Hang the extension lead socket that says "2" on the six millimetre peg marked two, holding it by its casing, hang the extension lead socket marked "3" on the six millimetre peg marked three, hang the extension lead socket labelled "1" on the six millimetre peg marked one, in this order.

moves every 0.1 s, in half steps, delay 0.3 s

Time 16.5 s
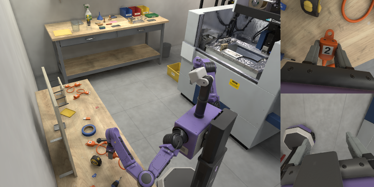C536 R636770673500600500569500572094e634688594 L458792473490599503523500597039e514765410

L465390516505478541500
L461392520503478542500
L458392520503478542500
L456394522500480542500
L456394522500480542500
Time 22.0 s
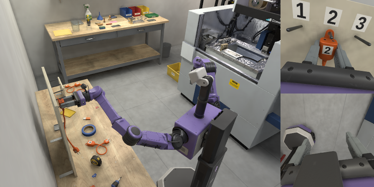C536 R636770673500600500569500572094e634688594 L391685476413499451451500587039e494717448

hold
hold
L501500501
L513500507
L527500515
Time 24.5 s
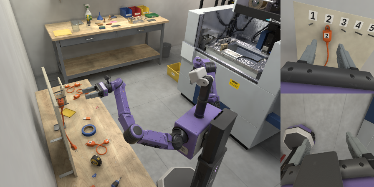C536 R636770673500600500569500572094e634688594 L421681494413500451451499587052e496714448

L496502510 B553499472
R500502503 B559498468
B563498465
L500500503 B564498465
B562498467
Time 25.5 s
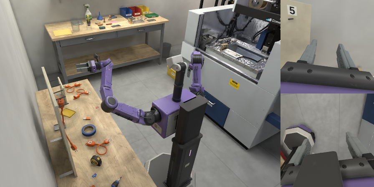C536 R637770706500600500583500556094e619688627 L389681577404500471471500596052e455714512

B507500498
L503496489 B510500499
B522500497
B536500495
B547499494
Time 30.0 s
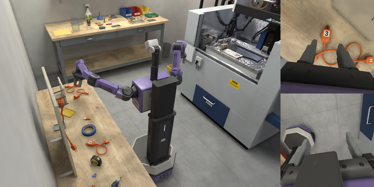C536 R614770764500600500588500548094e588688689 L353780661481593468414500551052e409728607

L500502497500500500510
L496518490
L490540479
L487562470
L484578468
L487582470
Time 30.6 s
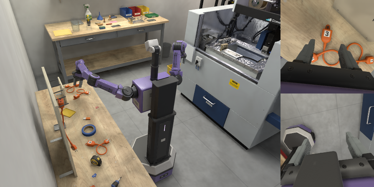C536 R614770764500600500588500548094e588688689 L353781660481593468414500551062e408728607

L488576477
L493568485
L494558489
L494548492
L497536494
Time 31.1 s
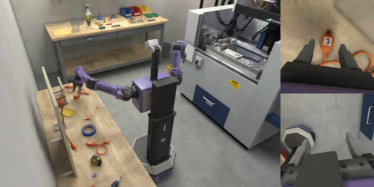C536 R614770764500600500588500548094e588688689 L350796654481593467414500551062e406733602

L499520496
L499508499
hold
L500500500
hold
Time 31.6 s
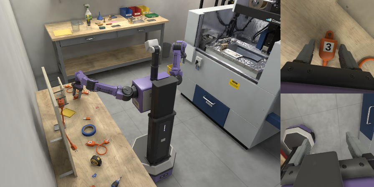C536 R614770764500600500588500548094e588688689 L349806652481593467414500551062e406736602

hold
L500500500500500500460
L500500500501500499460
L500500500501500499460
L500500500501500501490
L500488500501500501490
L500464500500500500490e500496492
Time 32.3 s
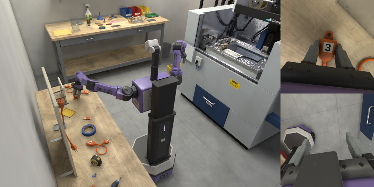C536 R614770764500600500588500548094e588688689 L349806652481593468414500551039e406736602

L500432500500502500500
L501398499499506501500
L503376497496514501500
L504364496492524506500
L504362493485530510500
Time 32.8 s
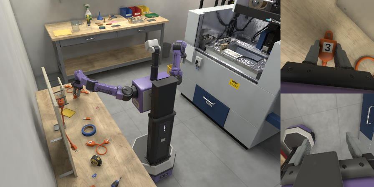C536 R614770764500600500588500548094e588688689 L349802652481593468414500551039e406735601

L504364490480534514500e511460483
L506368489476532519500
L506376486475532523500
L507382484473530527500
L508390486473528530500
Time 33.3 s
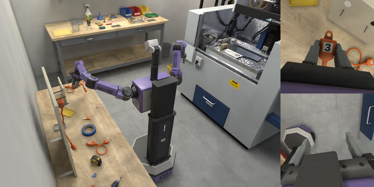C536 R614770764500600500588500548094e588688689 L350774651470589466424499565039e408726597

L507396487473524533500e510476479
L506402489475522534500e507484479
L506406489475522534500
L506410489476522536500
L507412490478520537500
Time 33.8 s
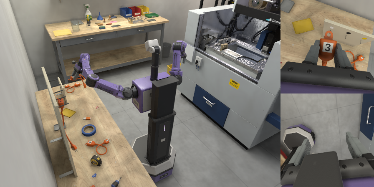C536 R614770764500600500588500548094e588688689 L351749648445574460440499580039e410719592

L508416491479520538500
L507418493481518537500
L507420493482518538500e497514472
L507422493483518540500
L508424491483518543500
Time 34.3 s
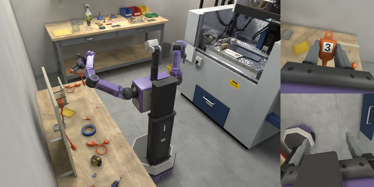C536 R614770764500600500588500548094e588688689 L352730646422549460454500589039e411717587

L510424493483516543500
L511426494483516543500
L511428494486516543500
L511430494488516544500
L511430494488516544500e493538468
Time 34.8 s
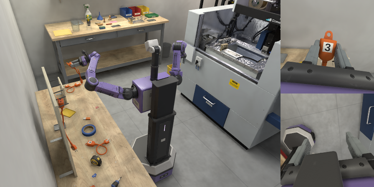C536 R614770764500600500588500548094e588688689 L354713644407518468467500594039e411720580

L514432494489516545500e491544472
L514436494491514544500e491548472
L514444494492512540500e494542475
L510456496495508531500
L507472499496506518500
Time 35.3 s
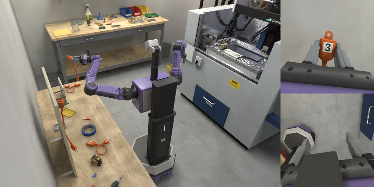C536 R614770764500600500588500548094e588688689 L356698643403485479479500598039e409726574

hold
hold
hold
hold
B496500502
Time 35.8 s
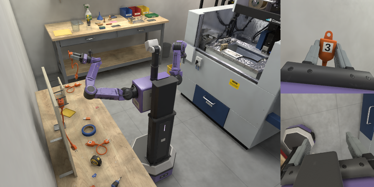C536 R614770764500600500588500548094e588688689 L358689643407466486485501599039e409732570

B488500507
B477500514
L504496490 B467499521
B457499527
R500496497 L503498491 B449499530
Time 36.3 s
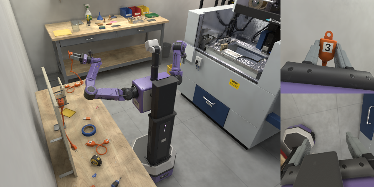C536 R613770763500600500587500549094e588688687 L359690640407466485484501599039e410732567

B442498534
R501500499 B437498539
B434498539
L501498496 B433498539
B433497541
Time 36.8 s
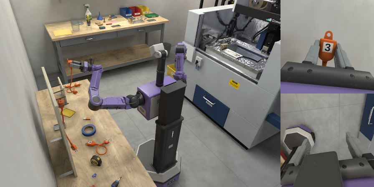C536 R609770749500600500582500557094e592688672 L369690600409466476474501597039e427732533

B435497540
B440498535
L500498503 B446498530
B453499527
B462499522
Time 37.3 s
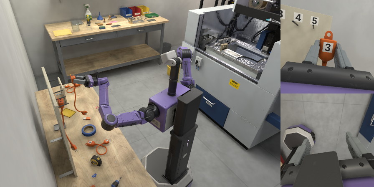C536 R606770728500600500572500569094e601688649 L391690543414466462460501591039e459733486

B472499516
R500502503 L496502507 B483499510
L496502507
hold
hold
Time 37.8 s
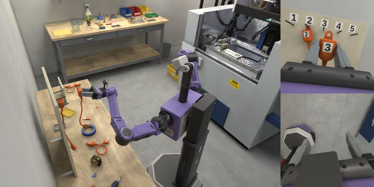C536 R607770714500600500565500576094e609688635 L411689509418466454451501587039e483732460

hold
L503498497501500501500
hold
hold
hold
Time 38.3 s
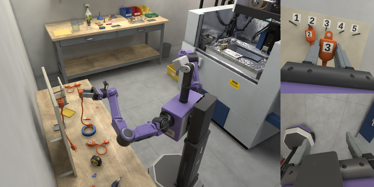C536 R607770713500600500565500576094e610688634 L411690509418466454451501587039e484732459

hold
hold
B500500500
hold
hold
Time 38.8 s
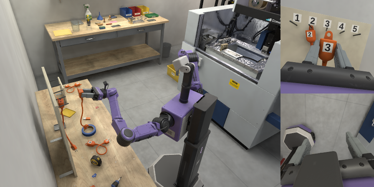C536 R607770713500600500565500576094e609688634 L411690509418465454451500587039e484732459

hold
L486478489
L471460478
L453454465499502501500
L442462460
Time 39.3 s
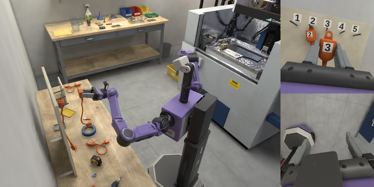C536 R607770713500600500565500576094e609688634 L411690509418465454451500587039e484732458

L439480460
L443494464
L450502471
L453504474500500503500
L457504475
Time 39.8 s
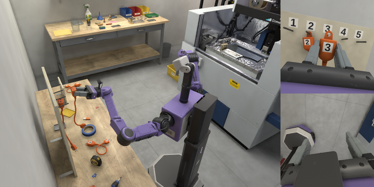C536 R607770713500600500565500576094e609688634 L402682502418465454451500587039e485730458

L459504476
L460506478
L460504478
L464504479
L472504483
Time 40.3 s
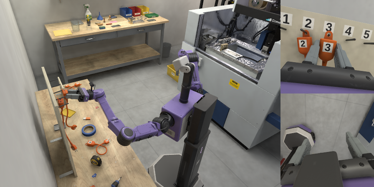C536 R607770713500600500565500576094e609688634 L391683496419464454451500587039e485731459

L483506489
hold
hold
hold
hold
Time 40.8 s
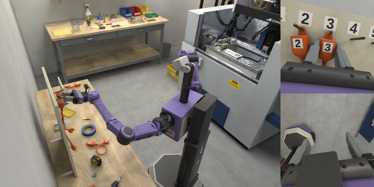C536 R607770713500600500565500576094e609688634 L384684492419464454451500587039e484730460

L500498500500500500513
L500500500
hold
hold
hold
